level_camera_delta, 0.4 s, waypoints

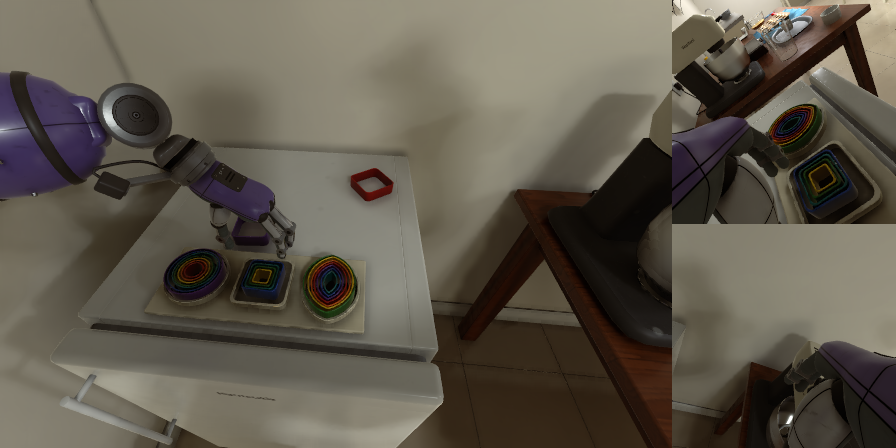R 340 -25 159, 0 100 0, 44 0 90, 96, tips 15 -12 123, 21 106 124, 4 106 125, -13 107 122. L -129 338 293, 0 100 0, -99 0 11, 74, tips 15 -2 124, 24 -91 125, 7 -91 125, -10 -40 65. Base. Head 26 45. Camera 401, 0 70 71, 100 0 0

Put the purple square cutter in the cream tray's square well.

R500500500 L471513579499490501501t500500500i500500500m500500500r500500501 B500500500 E501500
